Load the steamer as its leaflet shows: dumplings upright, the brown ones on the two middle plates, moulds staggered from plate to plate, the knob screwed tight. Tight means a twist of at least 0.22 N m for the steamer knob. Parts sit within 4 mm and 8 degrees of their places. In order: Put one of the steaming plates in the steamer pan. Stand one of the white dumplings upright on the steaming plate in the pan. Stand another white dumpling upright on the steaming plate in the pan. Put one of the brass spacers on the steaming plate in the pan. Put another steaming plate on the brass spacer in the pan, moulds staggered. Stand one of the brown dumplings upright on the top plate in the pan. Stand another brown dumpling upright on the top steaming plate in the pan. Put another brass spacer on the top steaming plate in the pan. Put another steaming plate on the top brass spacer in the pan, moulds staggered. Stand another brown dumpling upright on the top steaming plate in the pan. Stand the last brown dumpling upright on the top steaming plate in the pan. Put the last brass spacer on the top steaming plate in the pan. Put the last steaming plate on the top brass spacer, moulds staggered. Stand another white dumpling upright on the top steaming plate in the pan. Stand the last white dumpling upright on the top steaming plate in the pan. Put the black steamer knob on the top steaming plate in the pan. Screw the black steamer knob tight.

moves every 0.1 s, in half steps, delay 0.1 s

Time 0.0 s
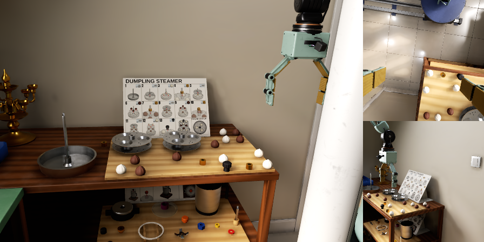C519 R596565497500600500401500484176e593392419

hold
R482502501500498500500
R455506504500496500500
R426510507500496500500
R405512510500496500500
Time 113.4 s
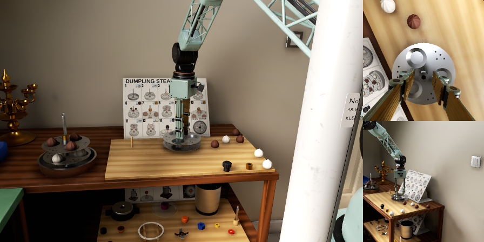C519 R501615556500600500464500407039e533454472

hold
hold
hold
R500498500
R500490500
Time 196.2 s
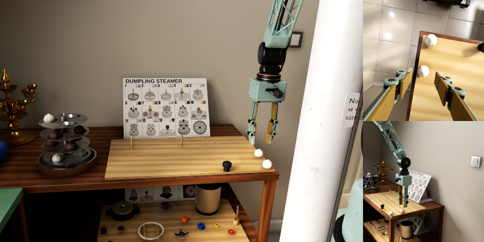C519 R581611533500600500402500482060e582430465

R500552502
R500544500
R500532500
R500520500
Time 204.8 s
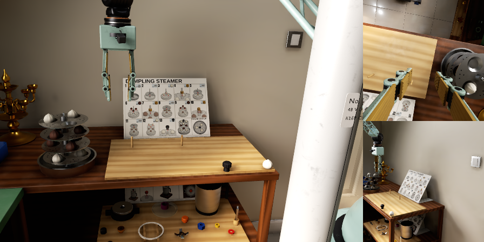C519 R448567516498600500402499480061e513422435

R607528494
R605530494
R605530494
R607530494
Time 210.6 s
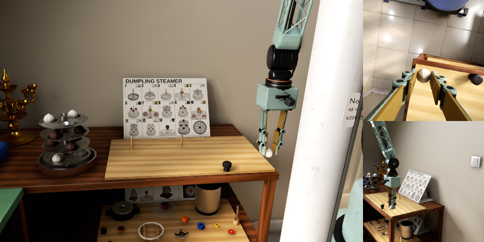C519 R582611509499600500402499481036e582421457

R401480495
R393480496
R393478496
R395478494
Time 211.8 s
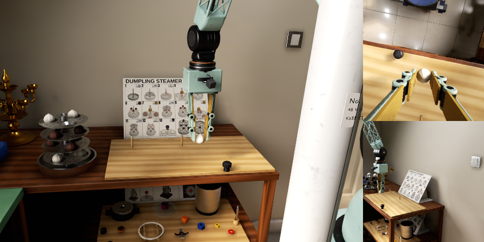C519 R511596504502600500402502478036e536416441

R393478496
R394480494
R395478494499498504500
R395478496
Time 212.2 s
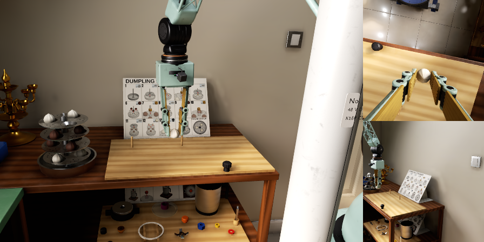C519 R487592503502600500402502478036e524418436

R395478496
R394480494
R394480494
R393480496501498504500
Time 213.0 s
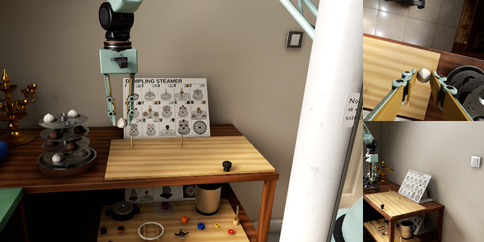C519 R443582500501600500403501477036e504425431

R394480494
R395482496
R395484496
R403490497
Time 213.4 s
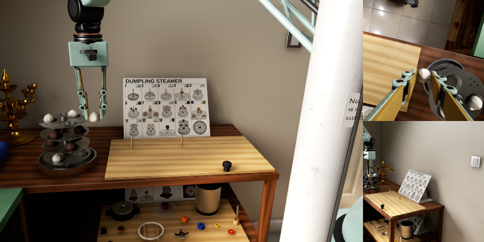C519 R419577499501600499403501476036e492433429

R416498495502498502500
R443518498
R470532499
R489534502
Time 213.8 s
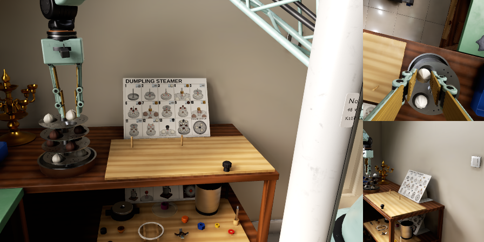C519 R401577498502600500403502475036e481443428

R500524502
R502512502
R502504500
hold
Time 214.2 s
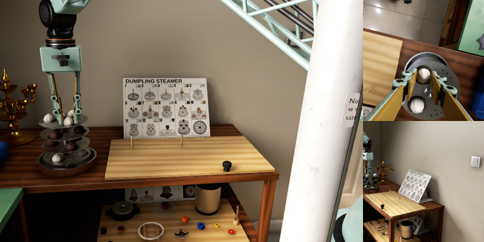C519 R400583498500600500403500475036e480445429

hold
R500502500500500500522
hold
hold
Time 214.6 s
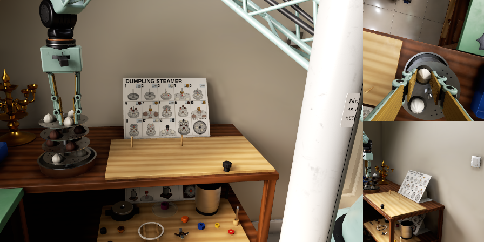C519 R400583498500600500403500475036e480445429

hold
R500494500
R500470500500496500500
R504442501500490500500
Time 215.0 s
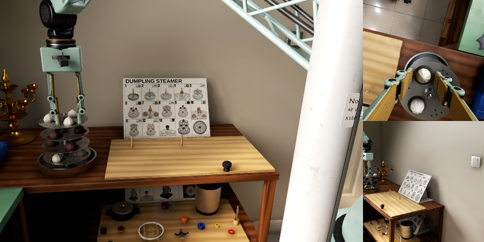C519 R400582498500600500403500475058e481444428

R516416501500486500500
R532410502500482500500
R559426500498478500500
R581452500498478500500
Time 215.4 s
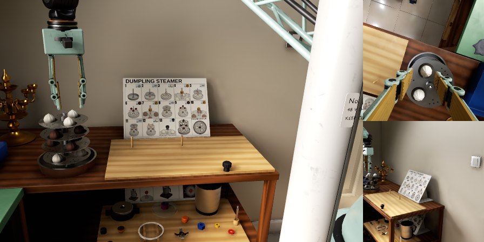C519 R405564498499600501407500463058e489432425

R597486501498480498500
R603510502498480498500
R601528503498478498500
R601534503498478498500
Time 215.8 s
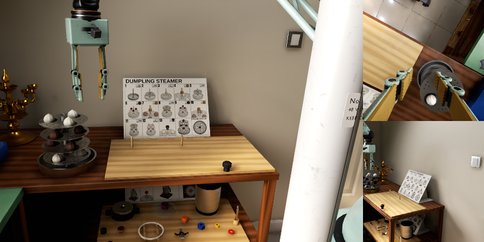C519 R424561498499600501413499450058e499423424

R599536501499480496500
R601536501499480496500
R601536501499480496500
R599536501498480498500
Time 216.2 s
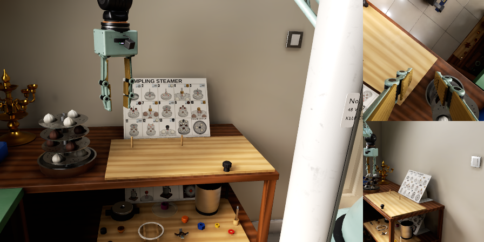C519 R449570499499600500424499435058e513416426

R599536501500480498500
R601536503501478496500
R599536501501478496500
R599536501499480496500
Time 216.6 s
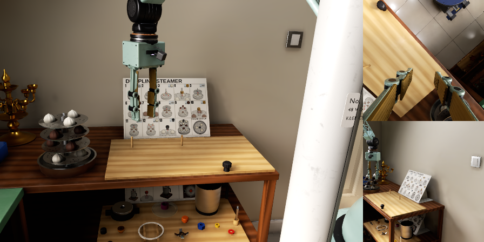C519 R469578499499600500435499424058e520413428

R599536501498480498500
R599536503500480498500
R599536503501480496500
R599536501501480496500
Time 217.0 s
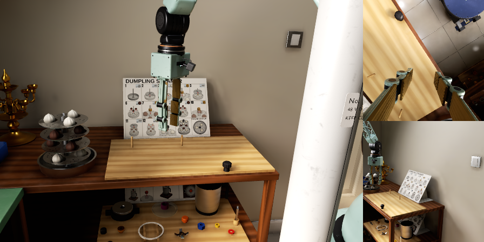C519 R494587500498600500449499414058e533412434

R599538501501480496500
R601536501500478498500
R599536501500478498500
R599538501501480496500
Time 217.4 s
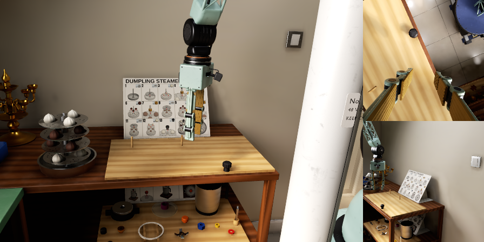C519 R516595500498600500465499406058e544413440

R595540502501480496500
R591544502501480496500
R577544501501480496500
R557540500501480496500
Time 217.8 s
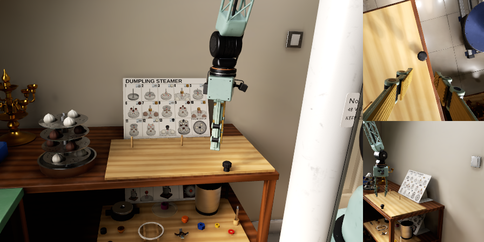C519 R534603501498600500478500402058e552415446

R534534502501486496500
R516526499501492496500
R504514499
R500504500500500498500
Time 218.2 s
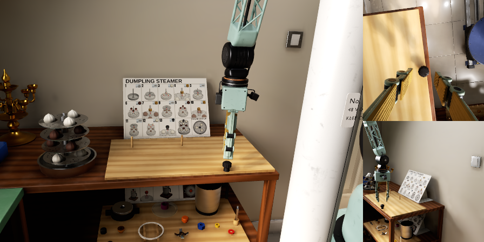C519 R543611501499600500490500401058e556420452

R500498500
hold
R500504500
R500520500
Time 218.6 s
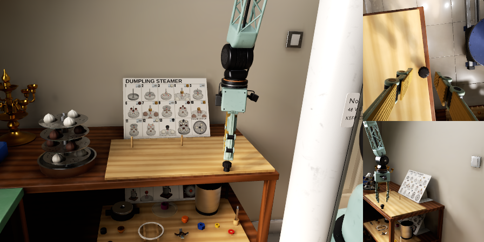C519 R543611501500600500490500401058e555420452

R498538500
R498544500
R498538500
R500524500
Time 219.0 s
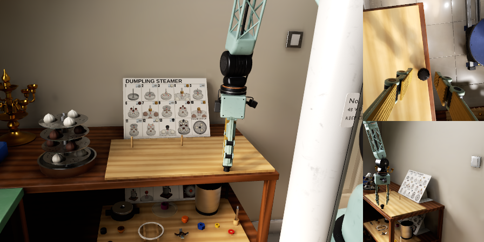C519 R543619501500600500490500401058e554426458

R500514500
hold
hold
hold
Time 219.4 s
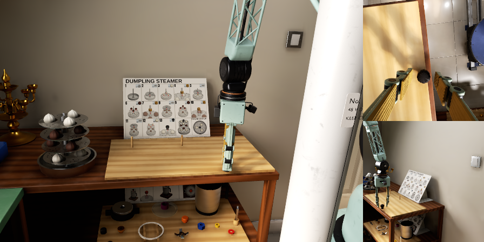C519 R543622501500600500490500401058e553427459

R500500500500500500464
hold
hold
hold
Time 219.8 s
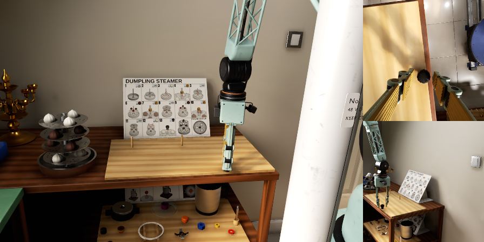C519 R543622501500600500490500401037e553427459

hold
hold
R500498500
R500488500
R500476498
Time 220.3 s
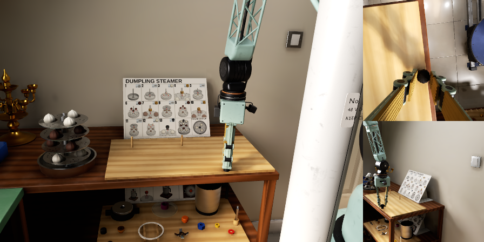C519 R543621501500600500490500401032e553427459

R500462498
R500454500
R500456502
R500470500
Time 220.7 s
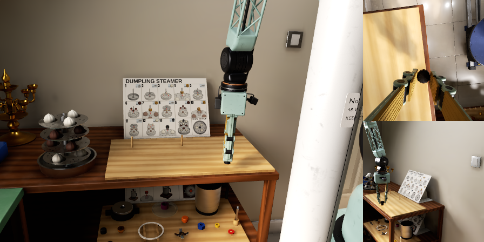C519 R543612500500600500490500401032e555420452

R500486502
R500496500
hold
hold
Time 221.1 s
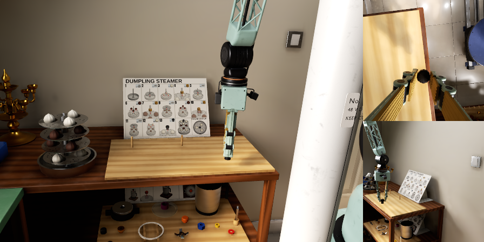C519 R543610501500600500490500401032e555419451

R478492500500484500500
R453486502500468500500
R431480502500464498500
R420478504500464500500
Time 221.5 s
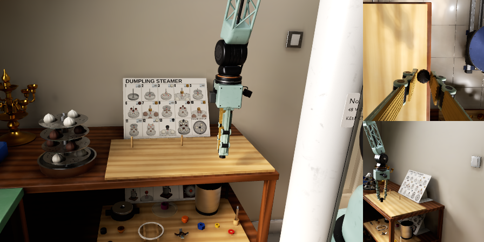C519 R534607501501600500509500400032e549418449

R412474505500464502500
R412474505500464502500
R412474505500464502500
R412474505499464504500
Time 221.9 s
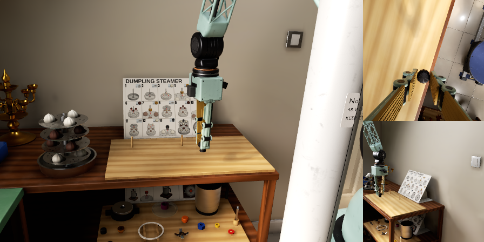C519 R517602502502600500533500406032e541417445

R412474503499464504500
R412474505499464504500
R412474505499464504500
R412476505500464502500
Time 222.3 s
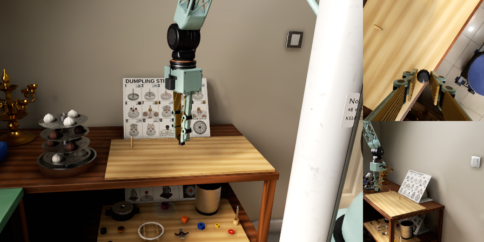C519 R497596503501600500558499419032e531417440

R412474505502464502500
R412474505502464502500
R412474503499464504500
R412476503499464504500
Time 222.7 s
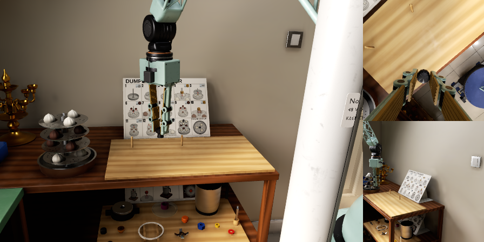C519 R475589503501600500581499441032e519419436

R414476505500464502500
R412474505500464502500
R412476505500464502500
R412476503501464504500
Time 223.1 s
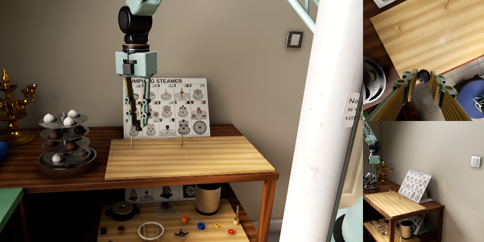C519 R456584504502600499594498466032e510423434

R412476505501464504500
R414474505502464502500
R412476505500464502500
R412476503500464502500
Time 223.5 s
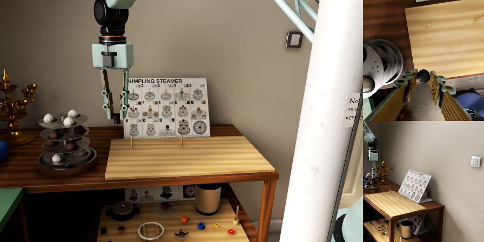C519 R438579505502600500600498490032e503427432

R412474505501464504500
R412476505501464504500
R412476505502464502500
R412478505500464502500
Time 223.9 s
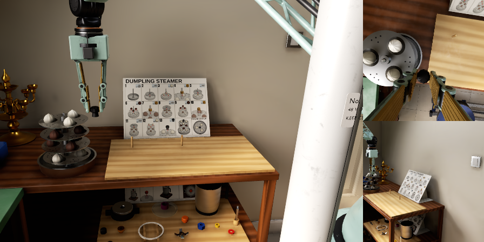C519 R419573506501600500598499519032e494434431

R414480505500464502500
R418484506501466504500
R428488504501466504500
R442494504502466502500
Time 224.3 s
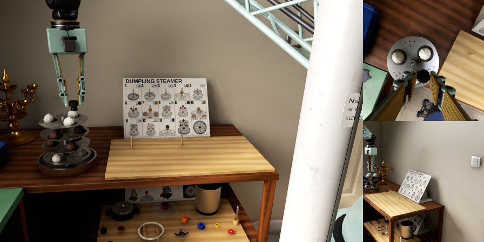C519 R398568507501600500588499548032e481447432

R461504503502474502500
R475510502500486502500
R490508500499494504500
R498504502
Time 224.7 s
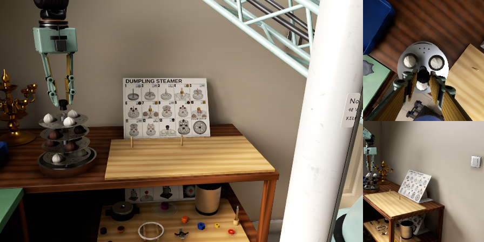C519 R392569507501600500580499559032e477452433

hold
hold
R498512498
R498520498
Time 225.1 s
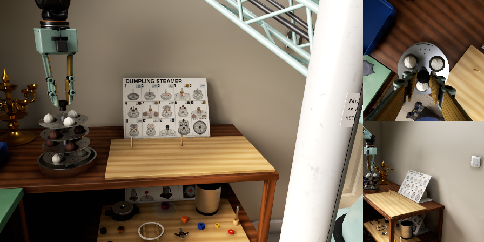C519 R392570507500600500580501560032e478452433

R498524500
R500518500
R500510500502500500500
hold
